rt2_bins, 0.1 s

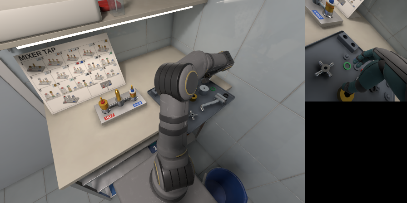R 318 -327 89, -10 12 -99, 99 13 -8, 51, tips 13 7 104, 20 71 105, 6 72 105. Base. Head -34 50. Camera 3 114 591, 53 -36 -76, -56 -83 0

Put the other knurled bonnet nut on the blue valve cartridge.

0 126 123 122 123 125 129 92 128 128 128 128 128 128 128 128 128 128 128 128 128 128
